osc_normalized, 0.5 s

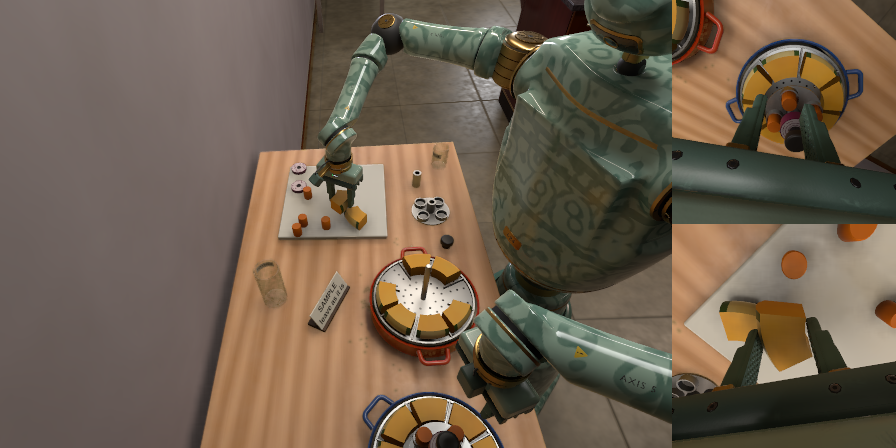R 452 -310 83, 1 0 -100, 70 -71 1, 46. L 421 301 227, 0 0 -100, -3 100 0, 36. Base. Camera 648 454 867, -15 -65 -75, -95 30 -7

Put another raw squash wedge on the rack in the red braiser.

[-0.301, 0.656, 0.184, -0.004, -0.002, 0.234, 0.24, 0.000, 0.000, 0.000, 0.000, 0.000, 0.000, 0.35, 0.000, 0.000, 0.000]
